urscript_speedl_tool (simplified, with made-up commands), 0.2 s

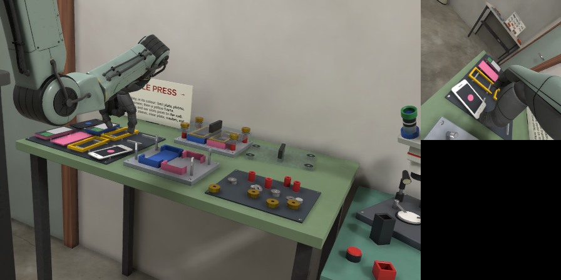R -241 345 1132, 8 99 14, -89 1 46, 39, tips 20 16 148, 19 96 150, 8 52 89, -14 48 80. Camera 431, 3 31 95, 100 -8 0

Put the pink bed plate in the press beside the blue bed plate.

speedl(in_tool([0.034, 0.238, 0.031, -0.02, -0.12, 0.00]), a=5)
rq_move(169)
set_thumb([0.000, 0.000, 0.000])
set_index([0.000, 0.000, 0.000])
set_middle([0.000, 0.000, 0.000])
set_ring([0.000, 0.000, 0.000])
